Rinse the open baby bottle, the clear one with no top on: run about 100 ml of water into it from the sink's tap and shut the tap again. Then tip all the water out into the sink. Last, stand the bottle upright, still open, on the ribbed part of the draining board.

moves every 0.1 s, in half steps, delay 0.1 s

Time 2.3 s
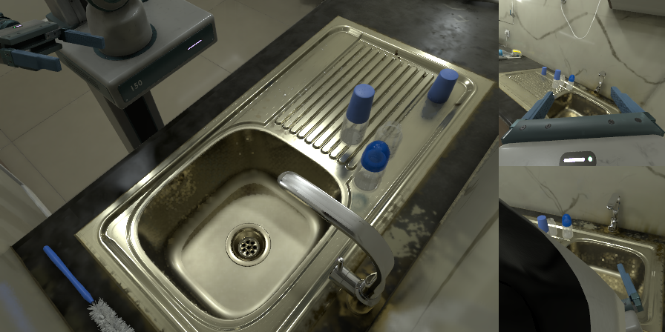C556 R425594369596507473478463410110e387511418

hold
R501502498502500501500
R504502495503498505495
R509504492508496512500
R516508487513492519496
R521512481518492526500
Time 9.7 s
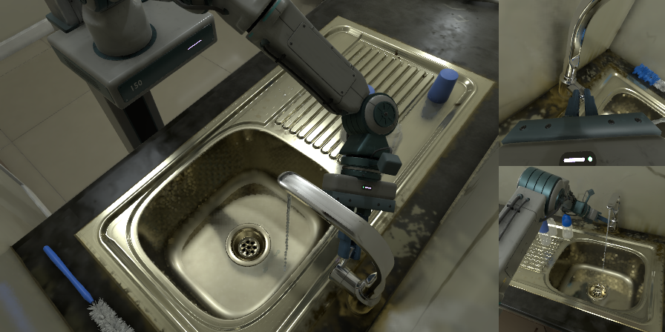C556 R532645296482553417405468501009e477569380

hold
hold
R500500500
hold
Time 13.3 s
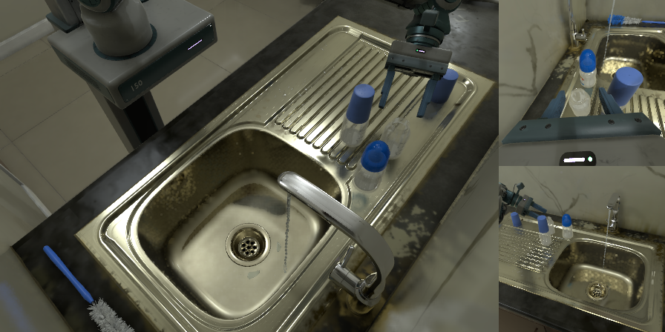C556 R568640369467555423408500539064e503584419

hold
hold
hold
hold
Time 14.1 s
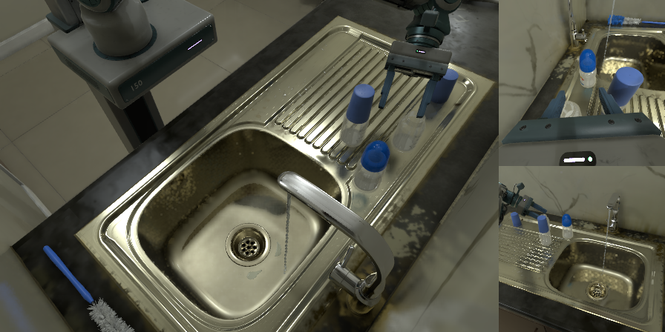C556 R568640368467555423408500539064e503585419

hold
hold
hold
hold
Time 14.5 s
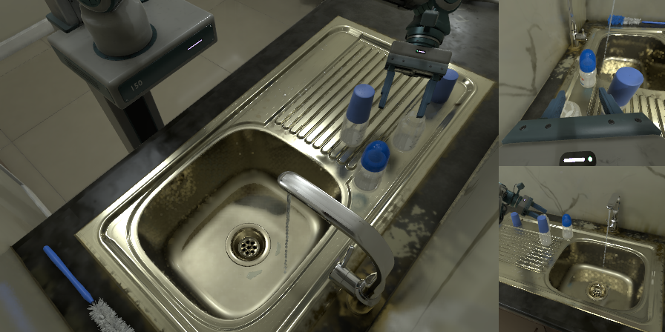C556 R568640368467555423408500539064e503585419

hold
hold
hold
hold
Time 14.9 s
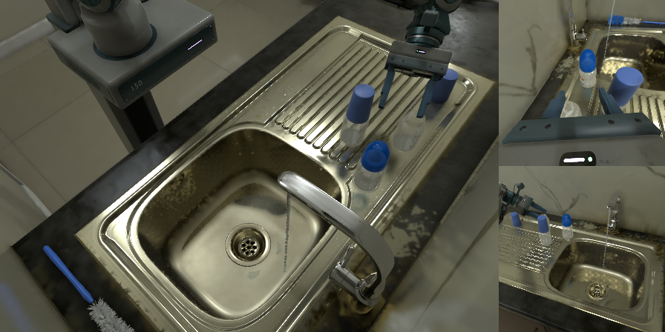C556 R568640368467555423408500539064e503585419

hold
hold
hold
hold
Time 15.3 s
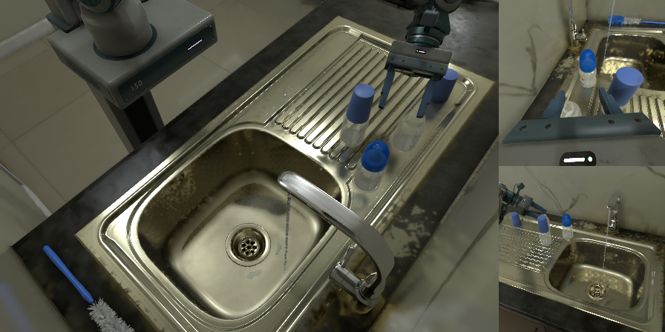C556 R568640368467555423408500539064e503585419

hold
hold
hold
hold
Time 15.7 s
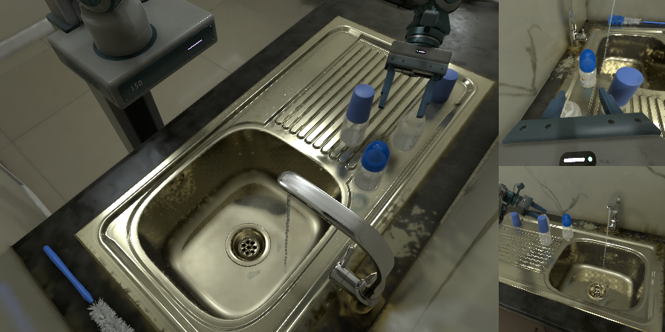C556 R568640368467555423408500539064e503585419

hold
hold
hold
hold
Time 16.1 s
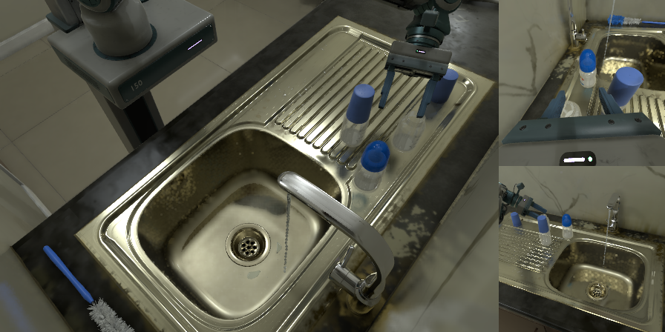C556 R568640368467555423408500539064e503585419

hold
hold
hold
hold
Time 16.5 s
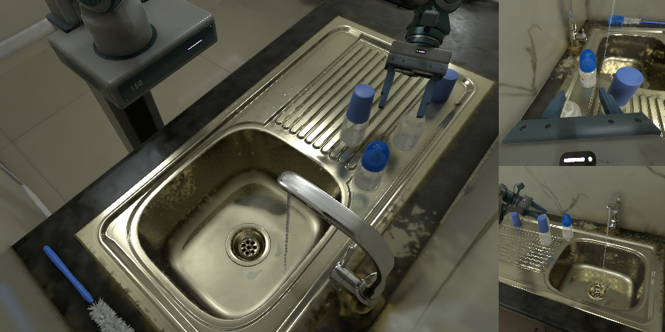C556 R568640368467555423408500539064e503585419

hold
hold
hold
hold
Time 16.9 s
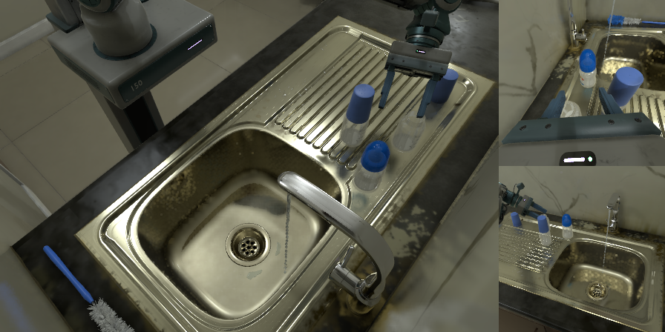C556 R568640368467555423408500539064e503585419

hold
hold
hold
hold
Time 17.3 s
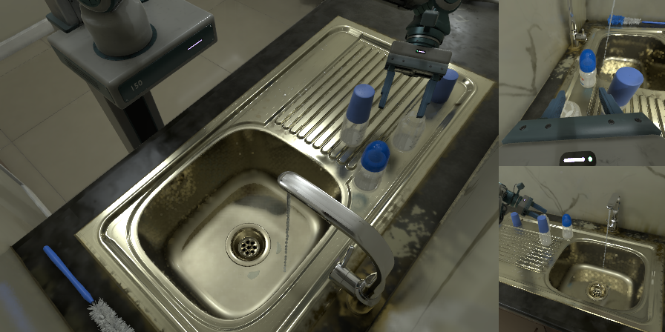C556 R568640368467555423408500539064e503585419

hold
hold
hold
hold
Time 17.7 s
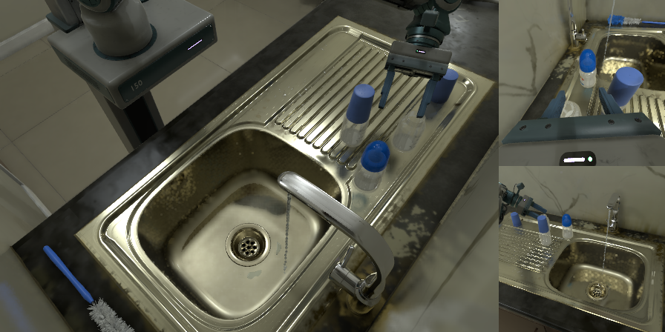C556 R568640368467555423408500539064e503585419

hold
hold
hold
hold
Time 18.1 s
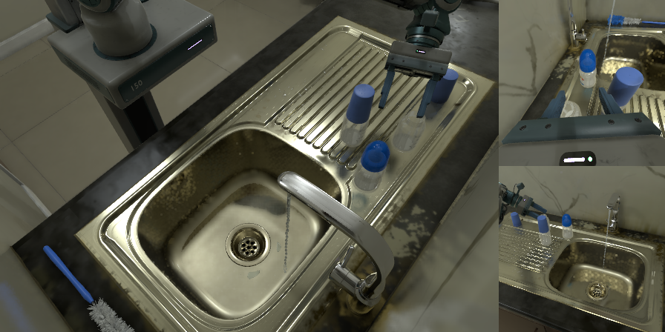C556 R568640368467555423408500539064e503585419

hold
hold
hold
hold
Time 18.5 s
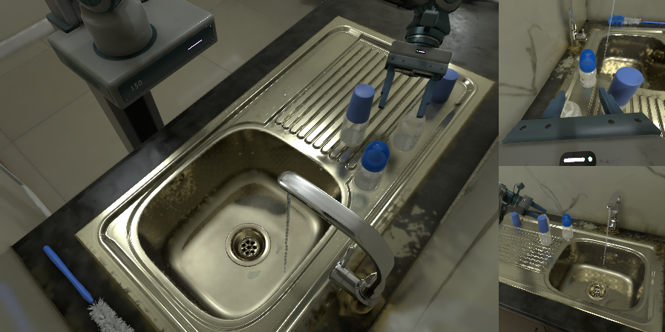C556 R568640368467555423408500539064e503585419

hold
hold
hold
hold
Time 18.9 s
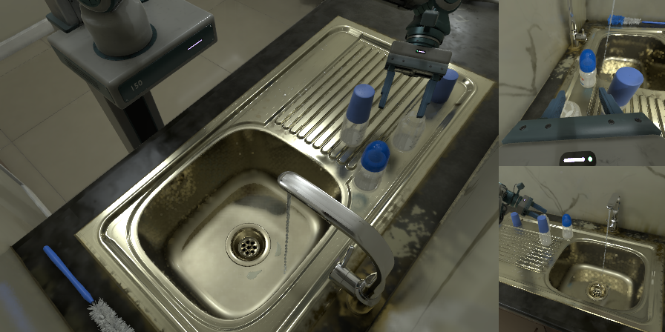C556 R568640368467555423408500539064e503585419

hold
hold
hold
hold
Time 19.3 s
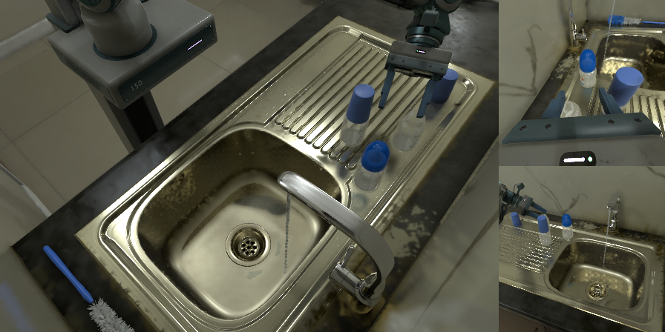C556 R568640368467555423408500539064e503585419

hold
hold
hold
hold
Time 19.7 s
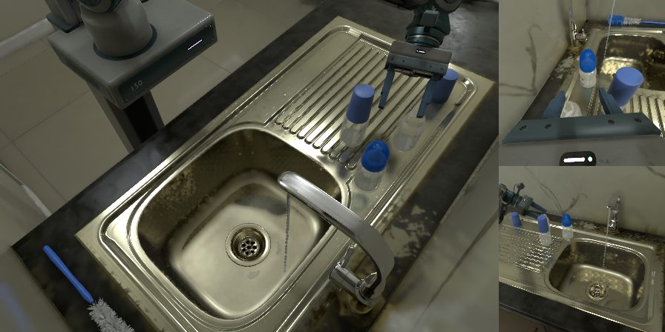C556 R568640368467555423408500539064e503585419

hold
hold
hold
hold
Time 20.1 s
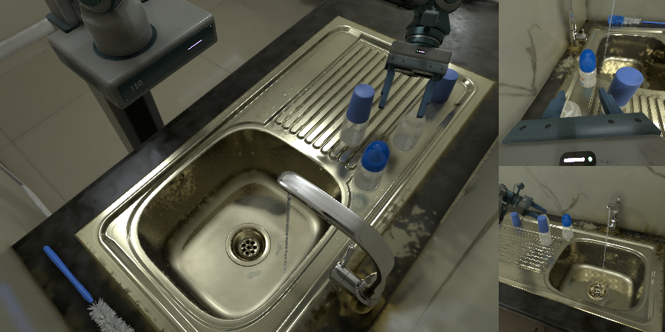C556 R568640368467555423408500539064e503585419

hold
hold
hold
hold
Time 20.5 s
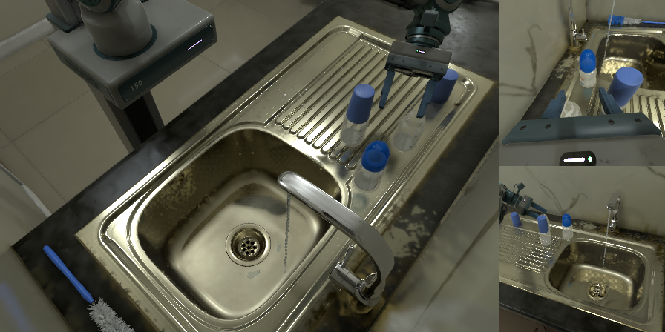C556 R568640368467555423408500539064e503585419

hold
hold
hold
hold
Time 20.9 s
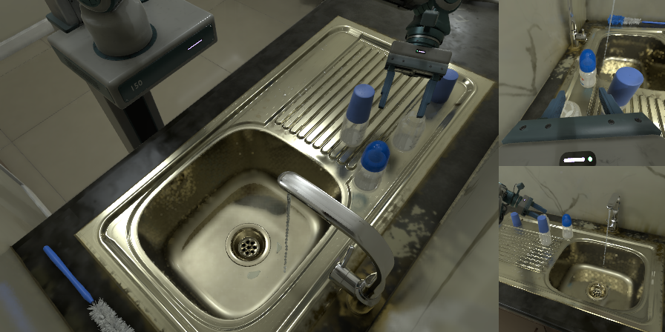C556 R568640368467555423408500539064e503585419

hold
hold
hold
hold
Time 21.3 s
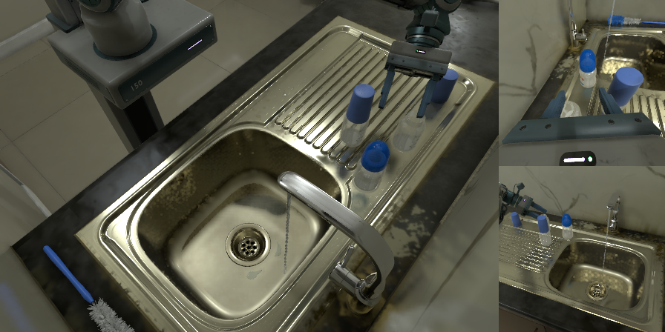C556 R568640368467555423408500539064e503585419

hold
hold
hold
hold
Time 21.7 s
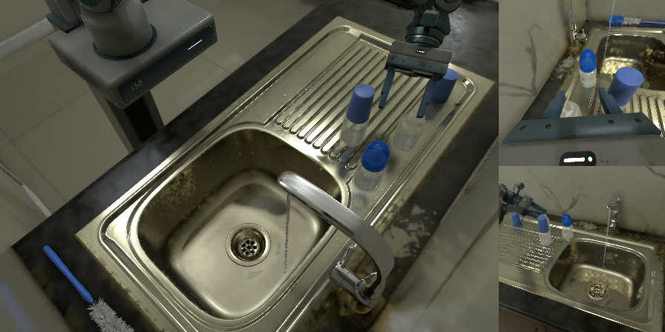C556 R568640368467555423408500539064e503585419

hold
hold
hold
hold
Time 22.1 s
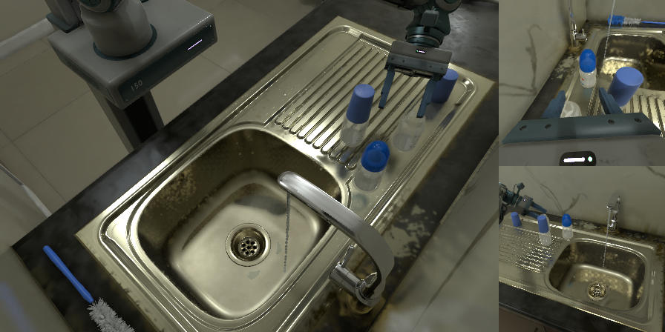C556 R568640368467555423408500539064e503585419

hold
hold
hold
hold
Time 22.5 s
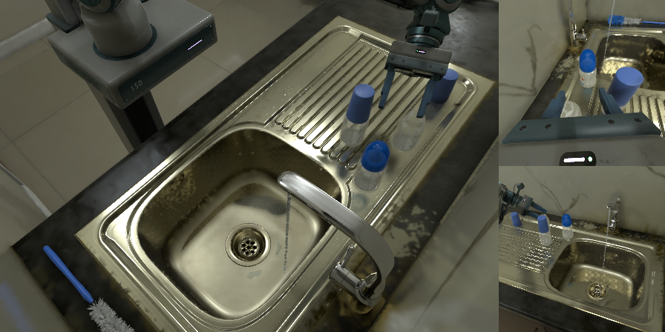C556 R568640368467555423408500539064e503585419

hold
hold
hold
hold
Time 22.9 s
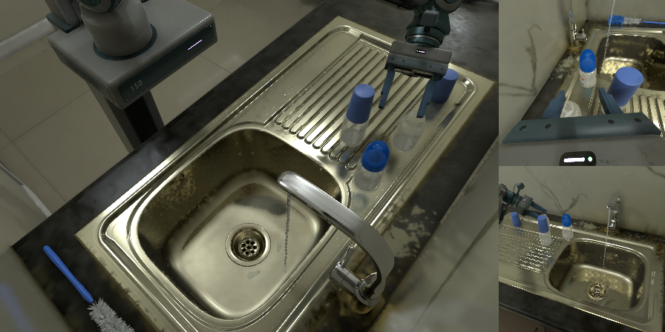C556 R568640368467555423408500539064e503585419

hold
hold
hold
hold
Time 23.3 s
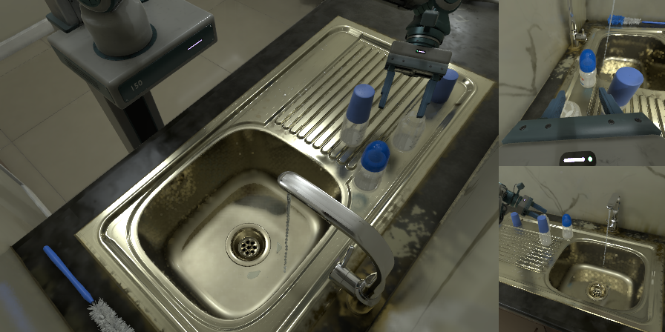C556 R568640368467555423408500539064e503585419

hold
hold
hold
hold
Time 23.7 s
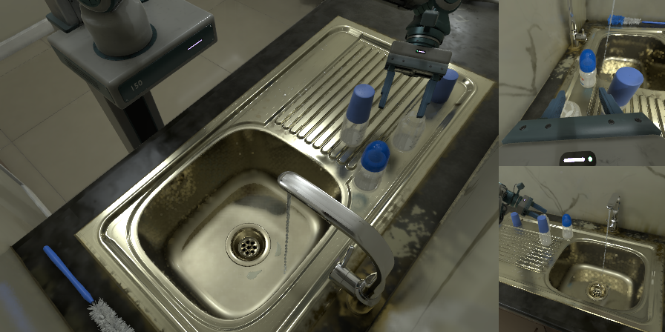C556 R568640368467555423408500539064e503585419

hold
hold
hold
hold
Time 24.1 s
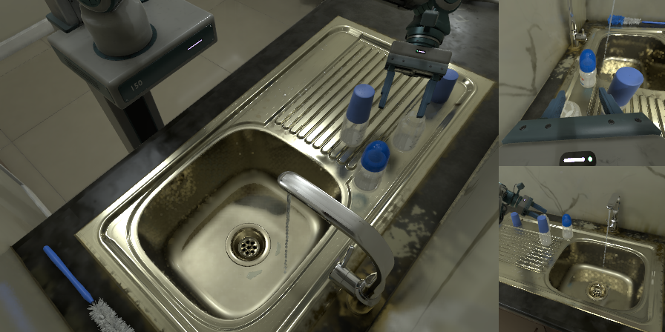C556 R568640368467555423408500539064e503585419

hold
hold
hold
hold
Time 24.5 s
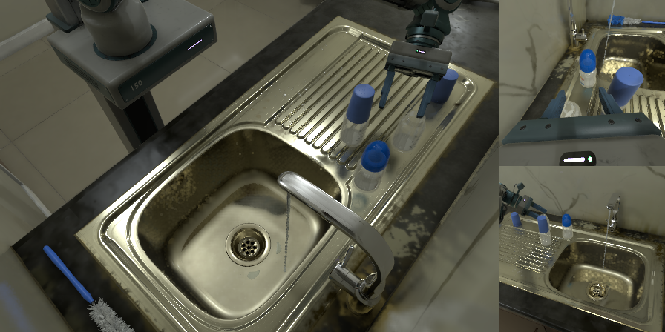C556 R568640368467555423408500539064e503585419

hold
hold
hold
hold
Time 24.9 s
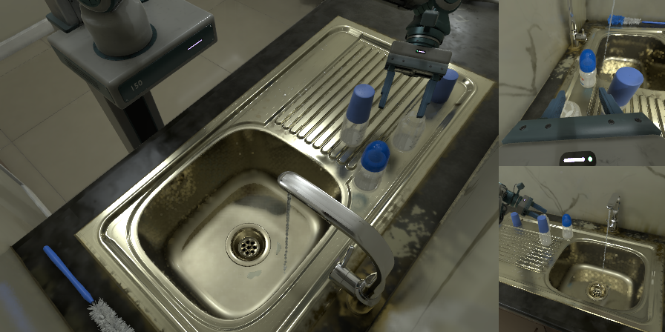C556 R568640368467555423408500539064e503585419

hold
hold
R506500500500496500508
R514500502500492500520
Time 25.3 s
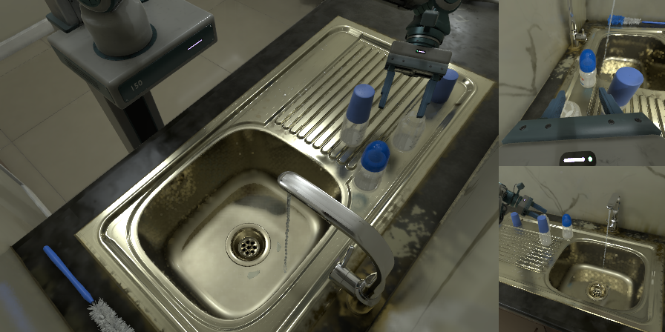C556 R568640368467555423408500539064e503585419

R527498505500484500500
R540500505501478498500
R540518503501472498500
R534540497500472500500
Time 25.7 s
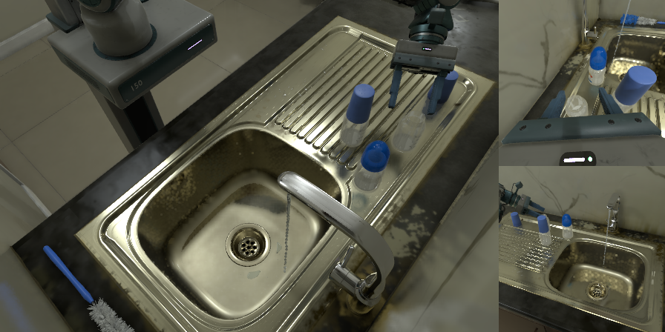C556 R575640369478556420404500527066e503585420

R521554494502476501500
R509560492502482501500
R502556491501488498500
R499550489500492497500
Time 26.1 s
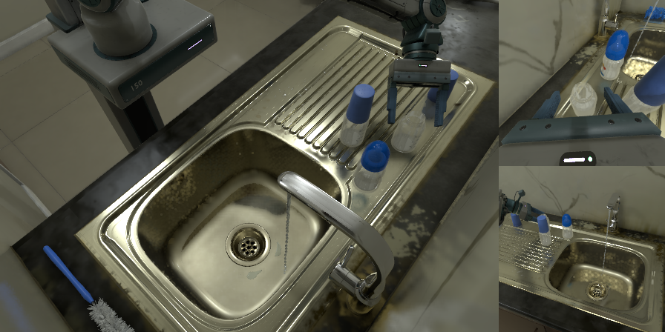C556 R578652368490556418401499512084e503586419

R498538490500496500500
R499526492
R501514496
hold
